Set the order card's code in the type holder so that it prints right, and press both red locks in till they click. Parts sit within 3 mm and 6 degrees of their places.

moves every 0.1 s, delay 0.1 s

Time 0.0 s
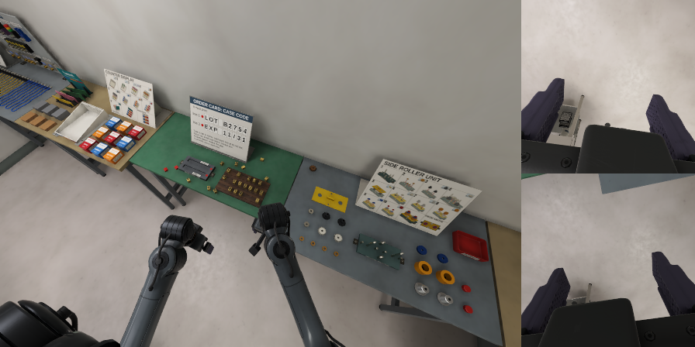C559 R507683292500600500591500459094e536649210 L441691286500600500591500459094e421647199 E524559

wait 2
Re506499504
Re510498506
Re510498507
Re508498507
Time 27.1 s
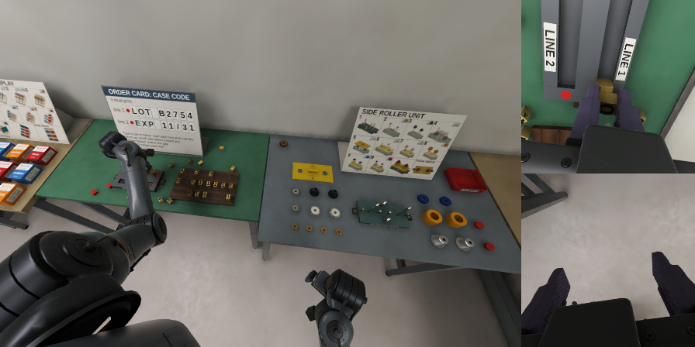C559 R553692252500600500574500433094e540657166 L372691368502599512511488599021e419647289 E542559

hold
hold
L500500500
L500501500
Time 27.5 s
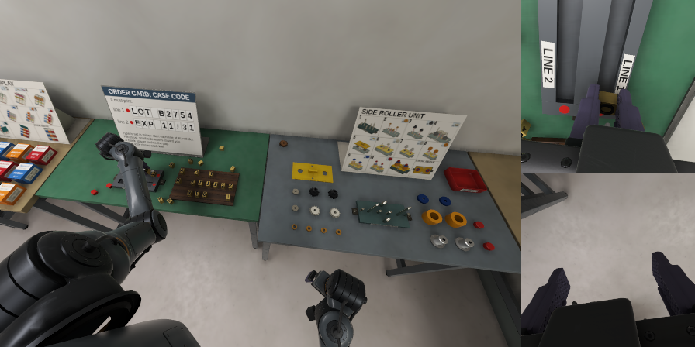C559 R553692252500600500574500433094e540657166 L371692368502599512511488599021e419646289 E542559

L501505500
L501509501
L501510501
L501507500
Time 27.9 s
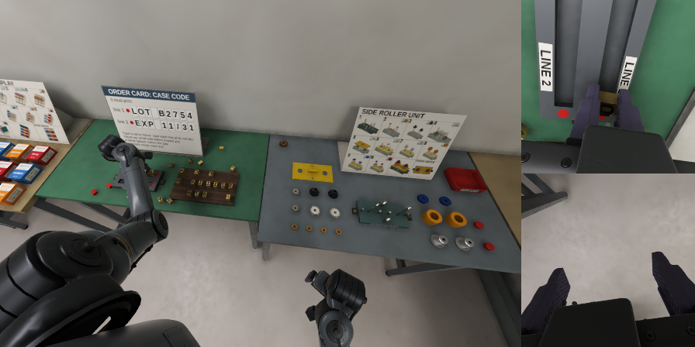C559 R554692252500600500574500433094e540657166 L371695368502599512511488599021e420646290 E542559

L501504499
L500502498
L500502500497501501500
L500503501493501501500
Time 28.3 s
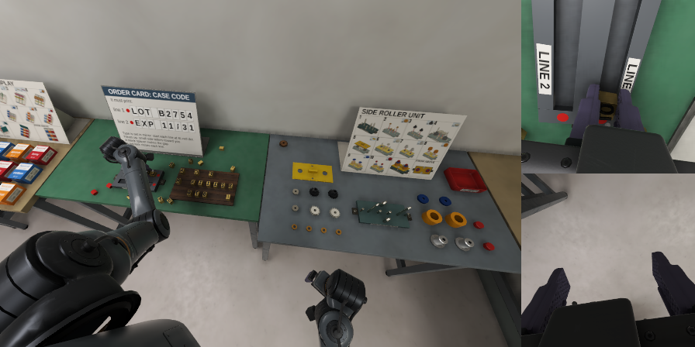C559 R554692252500600500574500433094e540657166 L371697368501599510511490599021e420646290 E542559

L500504501492500501500
L500504501493499501500
L501503500
L501502500499500500500
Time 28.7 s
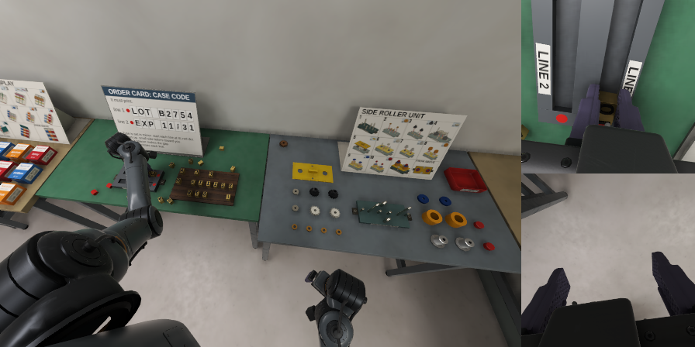C559 R553692252500600500574500433094e540657166 L371699369500600500511500599021e416644292 E542559

hold
hold
hold
L500500500500500500516
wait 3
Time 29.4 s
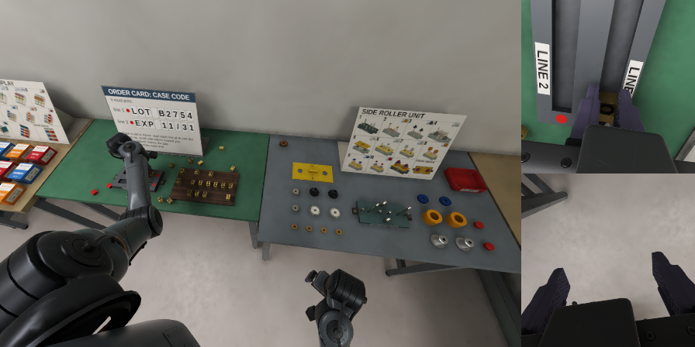C559 R553692252500600500574500433094e540657166 L371699368500600500511500599021e416644292 E542559

hold
hold
L499495499
L499485498500498500500
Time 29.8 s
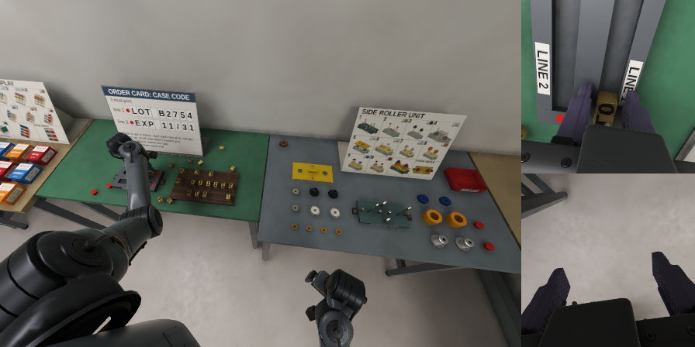C559 R553692252500600500574500433094e540657166 L371699368500600500511500599037e416644292 E542559

L495480490500491500500
L489484479500480500500
L483492467499470500500
L479497459499462499500
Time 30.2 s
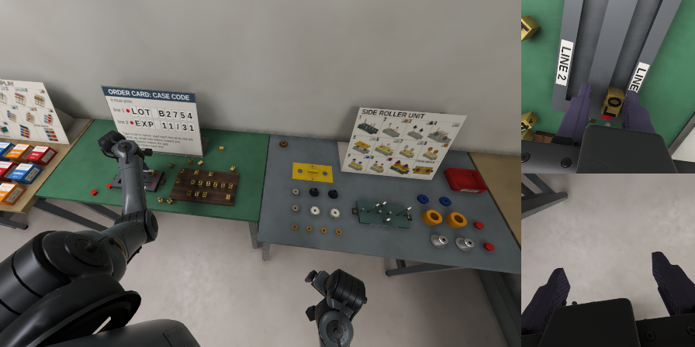C559 R553692252500600500574500433094e540657166 L368692362500600501490499599037e410646285 E542559

L477504456500459499500
L478512457500460500500
L482514464499467500500
L487507475499477500500
